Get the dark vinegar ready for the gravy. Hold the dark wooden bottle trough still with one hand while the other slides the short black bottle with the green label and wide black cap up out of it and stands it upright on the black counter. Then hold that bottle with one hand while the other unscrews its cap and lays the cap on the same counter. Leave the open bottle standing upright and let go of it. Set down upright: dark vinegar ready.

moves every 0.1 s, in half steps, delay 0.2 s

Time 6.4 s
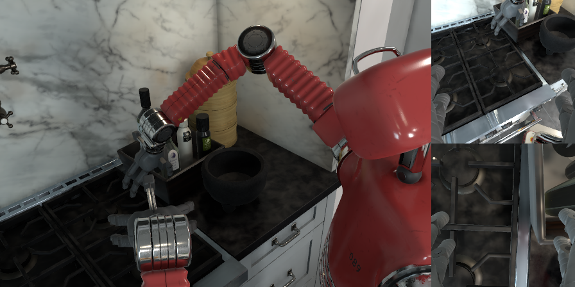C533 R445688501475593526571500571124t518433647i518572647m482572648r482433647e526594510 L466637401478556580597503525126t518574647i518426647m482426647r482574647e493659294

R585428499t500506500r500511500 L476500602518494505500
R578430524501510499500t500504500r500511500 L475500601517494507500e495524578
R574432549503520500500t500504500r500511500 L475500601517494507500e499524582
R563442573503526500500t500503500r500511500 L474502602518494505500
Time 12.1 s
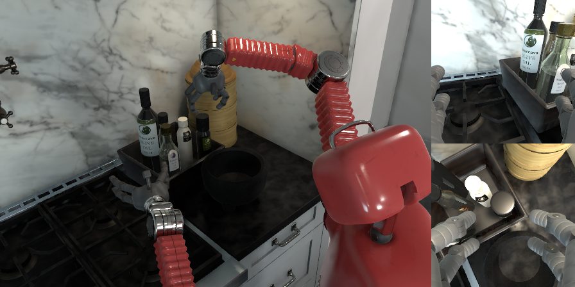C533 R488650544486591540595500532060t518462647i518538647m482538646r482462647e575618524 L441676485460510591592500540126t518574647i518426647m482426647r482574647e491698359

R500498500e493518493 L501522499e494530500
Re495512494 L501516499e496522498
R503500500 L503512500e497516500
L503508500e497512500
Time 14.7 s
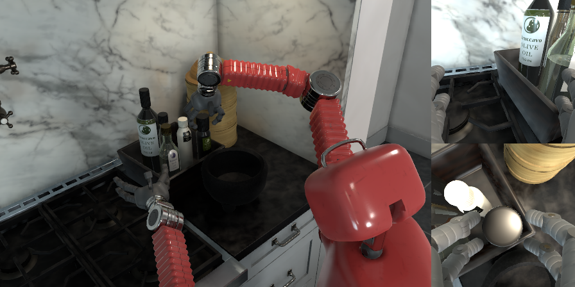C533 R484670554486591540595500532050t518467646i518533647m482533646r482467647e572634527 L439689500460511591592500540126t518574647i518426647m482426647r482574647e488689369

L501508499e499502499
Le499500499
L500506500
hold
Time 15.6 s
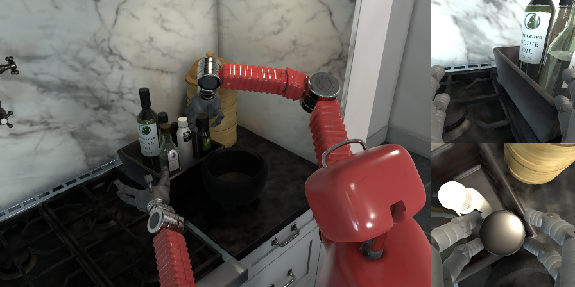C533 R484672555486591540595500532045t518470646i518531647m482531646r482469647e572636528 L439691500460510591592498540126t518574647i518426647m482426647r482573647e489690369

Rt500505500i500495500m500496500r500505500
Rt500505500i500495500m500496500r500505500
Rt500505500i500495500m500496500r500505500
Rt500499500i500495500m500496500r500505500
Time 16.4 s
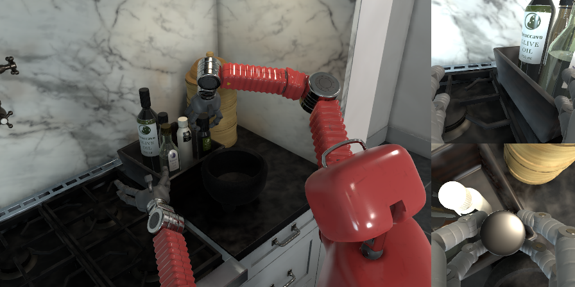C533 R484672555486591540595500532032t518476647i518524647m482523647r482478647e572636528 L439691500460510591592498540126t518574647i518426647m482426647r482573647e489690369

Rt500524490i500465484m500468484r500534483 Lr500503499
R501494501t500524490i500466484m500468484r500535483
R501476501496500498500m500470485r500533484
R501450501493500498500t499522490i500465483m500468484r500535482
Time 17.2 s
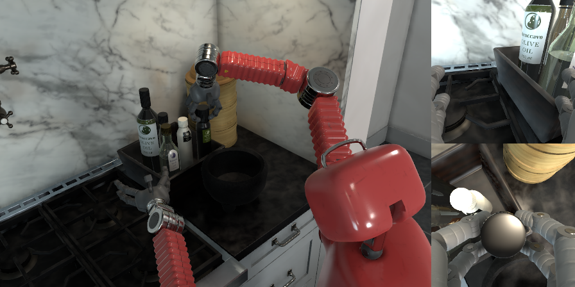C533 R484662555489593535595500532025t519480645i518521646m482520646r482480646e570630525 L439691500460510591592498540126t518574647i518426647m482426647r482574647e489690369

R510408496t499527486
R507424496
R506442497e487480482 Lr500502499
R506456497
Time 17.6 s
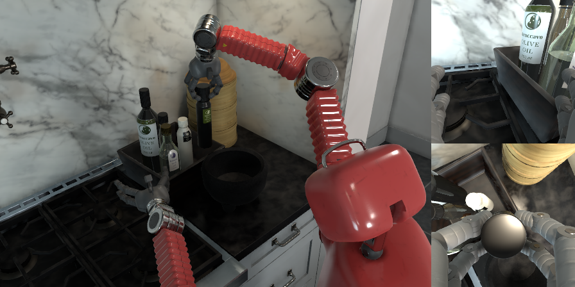C533 R485645554489594533595500532023t519481645i518520646m482520646r482480646e566620518 L439691500460510591592498540126t518574647i518426647m482426647r482574647e489690369

R504476502 Lr500502498
R503488500
hold
Lr500503498
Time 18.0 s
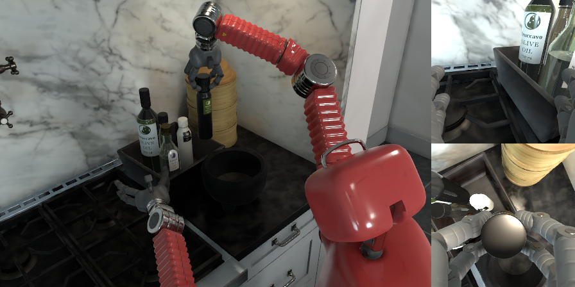C533 R486636554489594533595500532023t519481645i518520646m482520646r482480646e564617515 L439691500460511591592498540126t518574647i518426647m482426647r482574647e489690369

R502496496
R503496476
R504496451500498500500
R507494421500496500500
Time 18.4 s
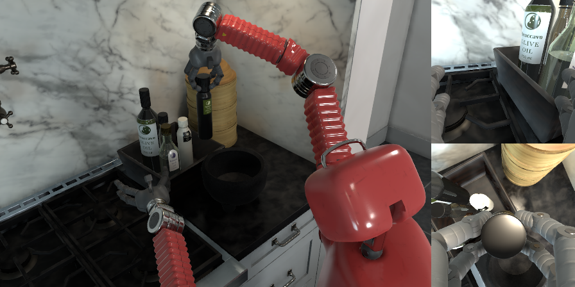C533 R486636553489594533595500532023t519481645i518520646m482520646r482480646e564617515 L439691500460510591592498540126t518574647i518426647m482426647r482574646e489690369

R508494398500496500500 Lr500503499
R509496387500496500500
R510496389500496500500
R514496390499496501500
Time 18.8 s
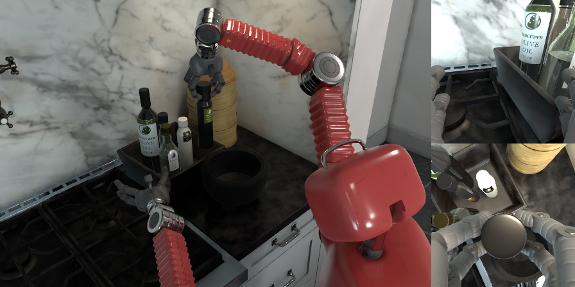C533 R487636536488593534594500534023t519481645i518520646m482520646r482480646e568615514 L439691500460510591592498540126t518574647i518426647m482426647r482574646e489690369

R521494392499496501500e514484485
R530494392499496499500 Lr500503500
R537496394499496499500
R546496399499496501500
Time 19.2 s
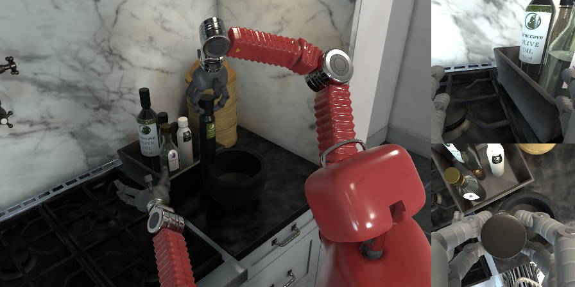C533 R489636516487593534593500536023t519481645i518520646m482520646r482480646e572611511 L439691500460510591591498540126t518574647i518426647m482426647r482574646e489690369

R553498404499494501500m501458474r501544473 Lr500502499
R554512411499494499500
R550534418499494499500
R534564442
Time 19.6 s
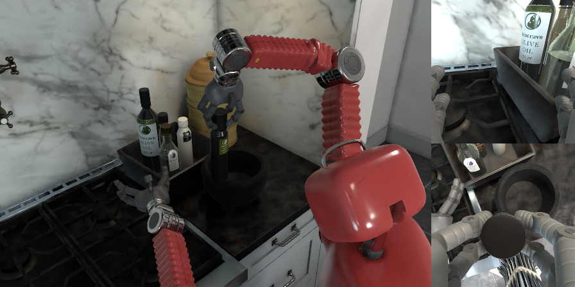C533 R500637492485593534592500540023t519481645i518520646m482520646r482480646e578607507 L439691500460510591592498540126t518574647i518426647m482426647r482574647e489690369

R520588468 Lr500503498
R508602490497498500500
R503606497
R501592499500496500500e484532533
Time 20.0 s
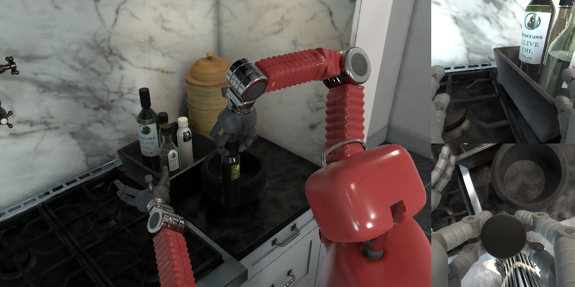C533 R506649482485593533591500542023t519481645i518520646m482520646r482480646e582608507 L439691500460510591592498540126t518574647i518426647m482426647r482574647e489690369

R501578499e484526528
R500556500
R501540501
R503522500
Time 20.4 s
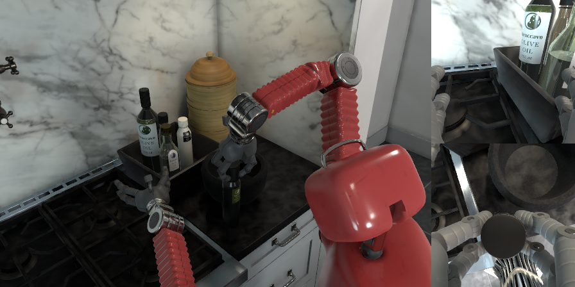C533 R506669481484593533590500544023t519481645i518520646m482520646r482480646e579614513 L439691500460510591592498540126t518574647i518426647m482426647r482574646e489690369

R503510500t499520491i501465483m501466482r501535482
R500502500t500507498i500487496m500487496r500513496
Rt500499500i500500501m500501500r500500501 Lr500503499
Ri500501500r500499500
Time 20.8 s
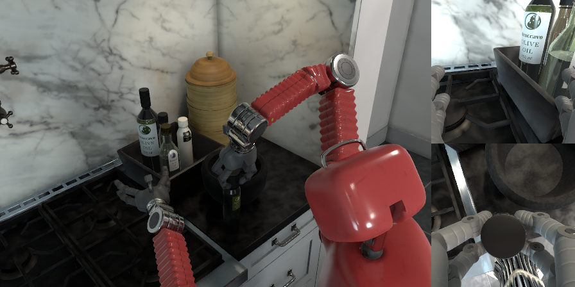C533 R506676482484593533590500544024t519481645i518521646m482520646r482480646e578616515 L439691500460510591591498540126t518574647i518426647m482426647r482574646e489690369

Rm500501500 L501504499497500503500
Rt500500499i500500499m500500499r500500499
Rt500498500i500502500m500502500r500498500
Rt499493500i500507500m500508500r500492500
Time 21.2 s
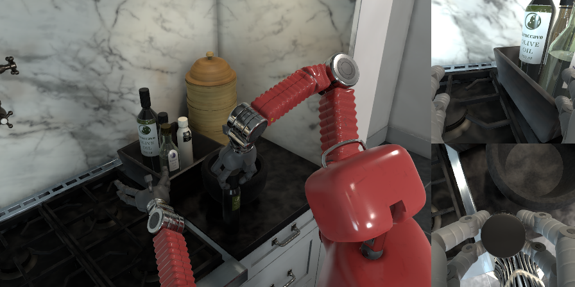C533 R506676481484593533590500544029t519478646i518523646m482522647r482478647e578616515 L439691500460511591591498540126t518574647i518426647m482426647r482574646e489690369

Rt499490501i500509500m500510500r500489500
Rt499490501i500507500m500507500r500491500
Rt500496501i500503500r500496500
Rt500500501
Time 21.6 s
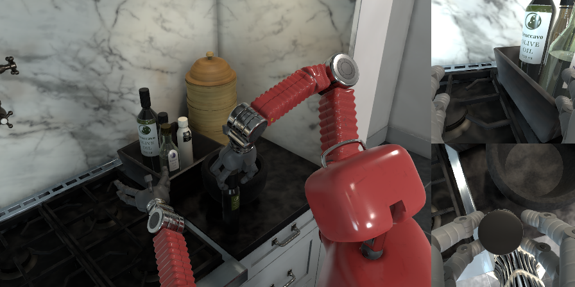C533 R506676482484593533590500544043t519470646i518530646m482530646r482470647e578616515 L439691500460511591591498541126t518574647i518426647m482426647r482574646e489690369

R501496501497500500500t500499500i500503500m500503500r500498500
R501486501488504495500t500498500 L503494497
R501474504475510490500 L505486493t500498500i500502500m500502500r500499500
R498468504470512487500 L509488481497508503500t500495500i500505500m500505500r500495500
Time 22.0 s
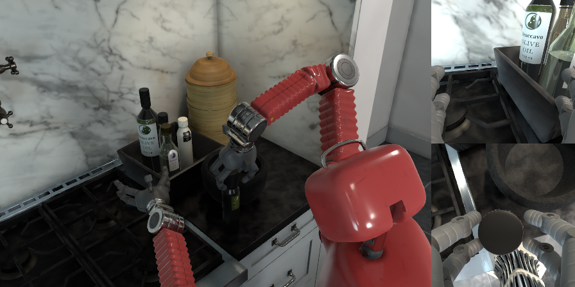C533 R506676482485594531590500543048t518468647i518532646m482532646r482467647e578616515 L439691500460511591591498541126t518574647i518426647m482426647r482574646e489690369

R498466504467514487500 L514496468497516503500t500492500i500508500m500508500r500490501
R498468504470514487500 L519506453497526503500t500490500i500510500m500510500r500488500
R498470504471520489500 L527512443496532501500t500490500i500511500m500511500r500489500
R500482503481548493500 L534514439494536500500t500492500i500511500m500511500r500489500
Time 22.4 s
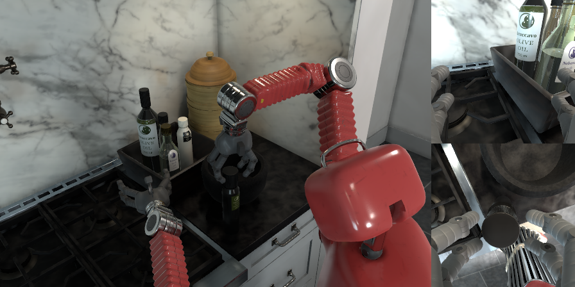C533 R506670482495599511594501535052t518466647i518534646m482534646r482466647e578620518 L441691496466512593594500534119t518567647i518433647m482433647r482568647e485688364

R503492500492582500500 L543516440494536500500t500494500i500511500m500511500r500489500
R504496499500600500500 L555516445494536500500t500495500i500504500m500504500r500496500
R503496500500604500500 L573520453494536500500t500494500i500504500m500504500r500496500
R500498500500604500500 L580520460494536500500i500500499m500500499r500500499
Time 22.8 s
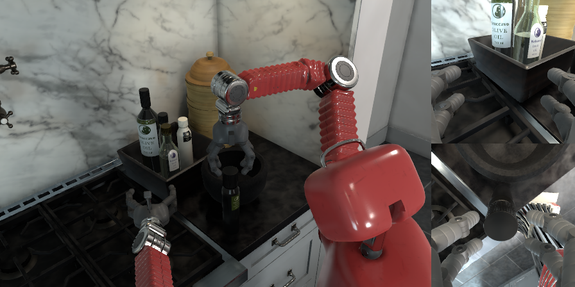C533 R506667482500600500600500494052t518466647i518534646m482534646r482466647e579619517 L449694484490515598599502510095t518557647i518446647m482446647r482554647e479669351

R500498500501604501500 L583520463494536500500t500496501i500514500m500514500r500486500e501468483
R503498500503602500500e512468465 L582516466496536501500t500503500i500501500m500501500r500499500e502474487
R503496500500602500500e505490490 L584518465496536501500t500500499i500501500m500501500r500499500e502476493
R503498500500600500500e500496500 L581518467496534498500t500498499
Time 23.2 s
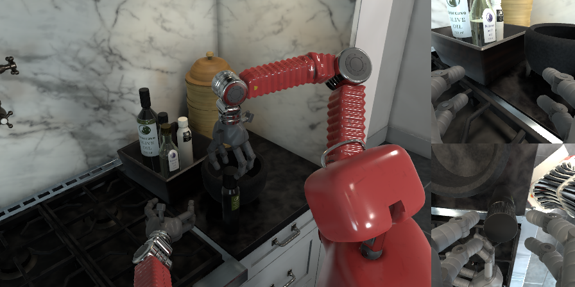C533 R505667482500600500570500428052t518466647i518534646m482534646r482466647e583610508 L465699476514518597599501486084t518552647i518452647m482452647r482548647e479659345

R501500501500600500500e499502501 L579520469496534498500
R501498499500600500500e500498497 L570516470496530501500
R501498499500600500500e501498499 L562514473496528501500
R503498500500600500500e502496496 L551510481497522500500
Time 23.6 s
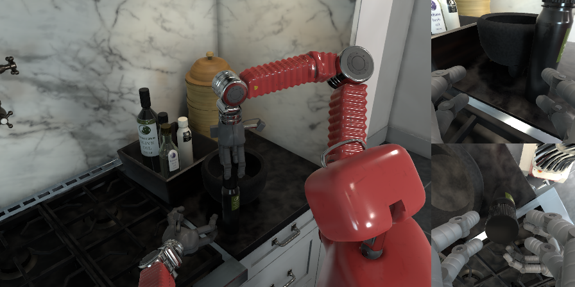C533 R506667482500600500505500400052t518466647i518534646m482534646r482466647e584608506 L482703468536520591593501463084t518551646i518450647m482450647r482550647e479654344

R503498500500600500500e504488486 L538508485497516500500
R500496500501576501500 L523504490499510501500
R500496500501534501500 L510498496500504500500
R503498500500508500500
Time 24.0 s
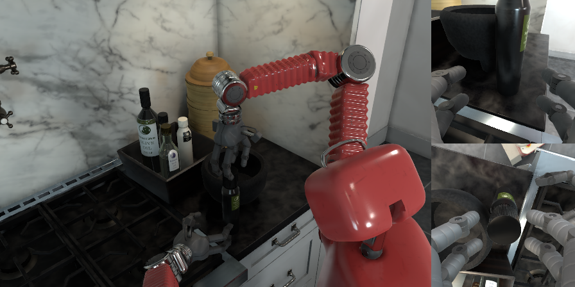C533 R506667482501600500439500421052t518466647i518534646m482534646r482466647e584607505 L492706464549522584587500450084t518550646i518450647m482450647r482550647e480652345

hold
Lt500498500r500499500
R501500499t500501500i500498500m500498500r500502500e497508508 L508496509t500495500i500504500m500504500r500496500
R500508500t500507499i500491499m500491499r500510499e495514518 L519498524t500494500i500507500m500507500r500493500
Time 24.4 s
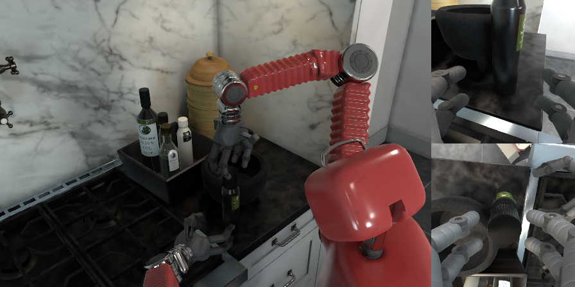C533 R506667482500600500433500426052t518466647i518534646m482534646r482466647e585605502 L492706464549522584586500449084t518550646i518450647m482450647r482550647e480652345

R500518503t500502500i500499500m500499500r500501500e490522528 L529498541t500492500i500511500m500511500r500495500
R498524504t500505499i500493499m500493499r500507499e489522526 L537498556t500493500i500505500m500505500r500495500
R499524501t500498501i500503501m500503501r500496501 L539498559t500499500i500505500m500505500r500495500
R499522501 L537498553t500500501r500495500
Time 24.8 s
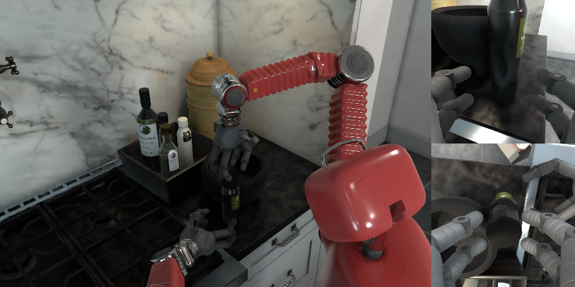C533 R505670482500600500433500426044t518470646i518530646m482530646r482471646e584607506 L496706470550522584586500449069t518543646i518458647m482458647r482544646e481653349

R500516500 L529496541t500499500i500501500m500501500r500499500
R500512500m500502500r500498500 L521498529t500492499i500510499m500510499r500491499
R500506500 L513498518t500499500i500501500m500501500r500499500
Lt500496500i500506500m500506500r500494500
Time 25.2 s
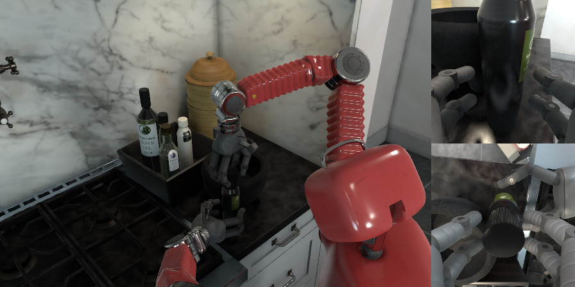C533 R505674483500600500433500426047t518469647i518531647m482531647r482468647e582609508 L503706480550522584586500449065t518541647i518460647m482460647r482540646e484655358

L501496501t500502500i500496500m500496500r500503500
Rt500501500i500499500r500501500 Lt500499500i500500501m500500501r500500501
Rt500505500i500496500m500496500r500504500 Lt500497500i500503500m500503500r500497500
Rt500506500i500495500m500495500r500505500 Lt500495500i500505500m500505500r500495500
Rt500506500i500495500m500495500r500505500 Lt500495500i500505500m500505500r500495500
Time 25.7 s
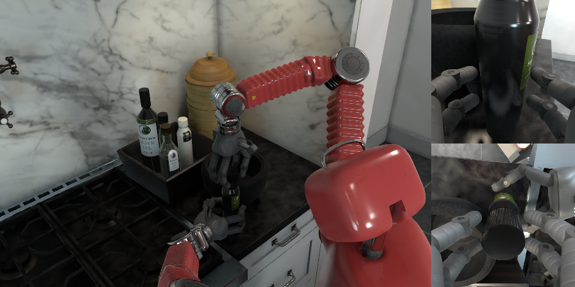C533 R505675483500600500433500426047t518469647i518531647m482532647r482468647e582609508 L504706482549522584586500449058t518538647i518463647m482463647r482537647e484655360

Rt500506500i500495500m500495500r500505500 Lt500495500i500505500m500505500r500495500
Rt500506500i500495500m500495500r500505500 Lt500495500i500505500m500505500r500495500
Rt500506500i500495500m500495500r500505500 Lt500495500i500505500m500505500r500495500
Rt500506500i500495500m500495500r500505500 Lt500499500i500502500m500502500r500498500
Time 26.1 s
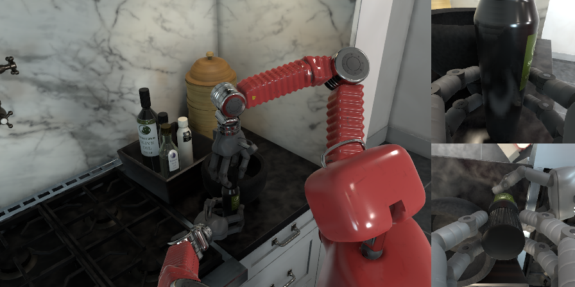C533 R505675483500600500433500426033t518477647i518526647m482526647r482474647e582609508 L504706482549522584586500449047t518532647i518469647m482469647r482532647e484655360

Rt500501499i500495500m500495500r500505500 Lt500486496i500521494m500521494r500479494
Ri500499500m500495500r500505500 Lt500473490i500538484m500538484r500463485
Rm500500499r500506500 Lt500466485i500546476m500546476r500454477
Rt500511497i500488496m500489496r500511496 Lt500467486i500545477m500545477
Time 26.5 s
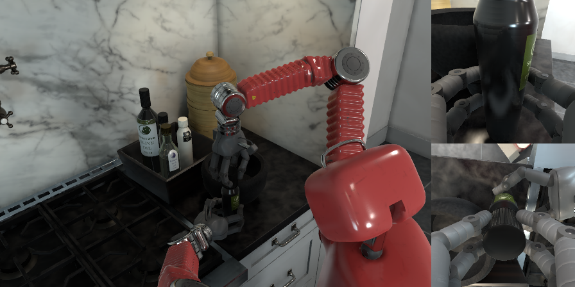C533 R505675483500600500433500426027t519479647i518522647m482522647r482479647e582609508 L504706482549522584586500449043t518530647i518471647m482471647r482530646e484655360

Rt500522492i500471488m500473489r500526488
Rt500525489i500465483m500466484r500532483 Lm500544478
Lt500468487
R503498500500472500500
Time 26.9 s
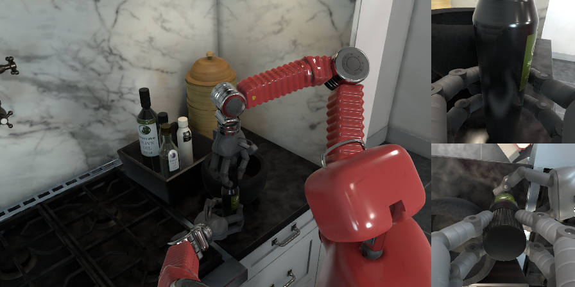C533 R505675483500600500433500426022t519483646i518521647m482520646r482482646e582609508 L504706482549522584586500449041t518529646i518472646m482472646r482529646e484655360

R503496500500428500500t499522490m500469485
R501496501500396500500t499523489i500464482m500468484r500532483
R501496501500386500500t497526487i500460478m500467482r500536480e477558553 Li500543479m500543479
R501496499500386500500t496529484i500457474m500464478r500539476
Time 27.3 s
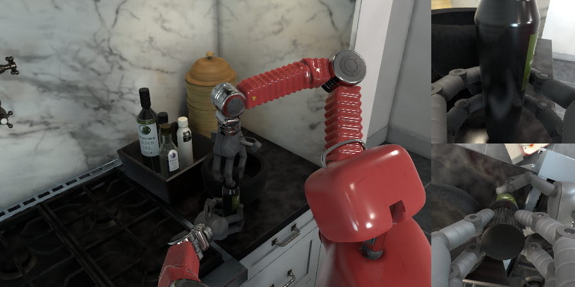C533 R505675483500600500460500408021t521483646i518521646m482516645r482483646e581613511 L504706482549522585587500450041t518530646i518472645m482472645r482530646e484655359

R503496500500384500500t496530483i500455472m500462476r500540474
R503496500501386499500t497527486i501459476m501465480r501536479
R503496500501384499500t497521490i501466483m501473486r501528485 L501498499
R503496500501386499500t497523489i501464481m501471485r501530484
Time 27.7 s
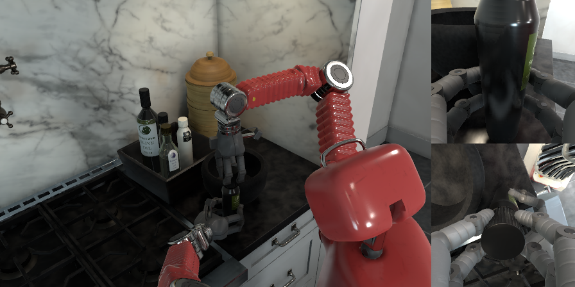C533 R505675483500600500529500404021t521483646i518520646m482517645r482484646e577624521 L504706482549522584587500450041t518529646i518472646m482472645r482529646e484655359

R503496500500384500500t497526487i501460478m501467482r501534481e478538520
R503496500500384500500t497529484i501457474m501464478r501538477
R501496501501386499500t497530483i501455472m501462476r501539475
R501496501501384499500i501455472m501462476r501539475
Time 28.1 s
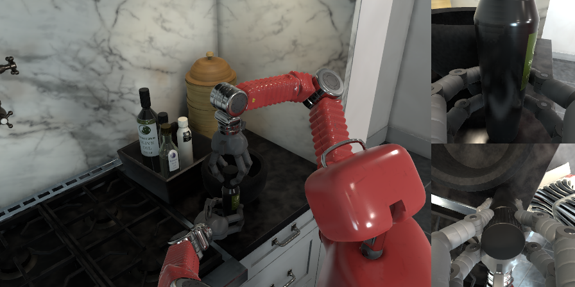C533 R505675483500600499594500465021t521483646i518521646m482517645r482484645e573632526 L504706482549522584586500450041t519529646i518472646m482472645r482530646e484655360

R500496500501384499500t496530483i501455472m501462476r501539475
R501496501501386499500i501456472m501462476r501539475
R503496500501384499500i501456472m501462476r501539475e485520508
R501494501501386501500i502456472m502462476r502539475
